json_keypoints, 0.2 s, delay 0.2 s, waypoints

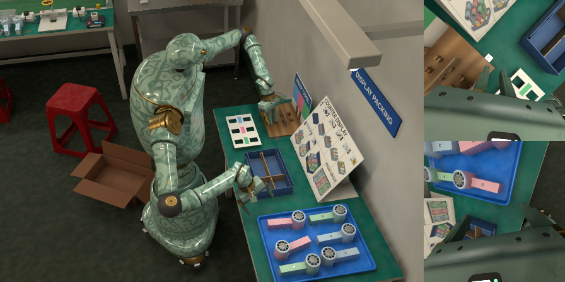R 459 -315 123, 42 8 -91, -69 -63 -37, 110. L 463 212 110, 27 -22 -94, -60 -80 1, 23. Base. Camera 497 -1319 1489, -16 69 -71, 98 20 -2
{"right": {"points": [409.1, -324.2, 231.6, 503.6, -274.4, 146.7, 414.4, -356.0, 99.0]}, "left": {"points": [430.0, 238.3, 222.0, 450.0, 195.1, 109.8, 475.8, 229.1, 109.4]}, "base": [0.0, 0.0, 0.000]}

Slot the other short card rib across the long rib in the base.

{"right": {"points": [409.4, -324.3, 231.7, 503.9, -274.6, 146.7, 414.6, -356.2, 99.2]}, "left": {"points": [435.2, 291.6, 221.5, 448.1, 245.8, 109.3, 479.0, 275.4, 108.9]}}
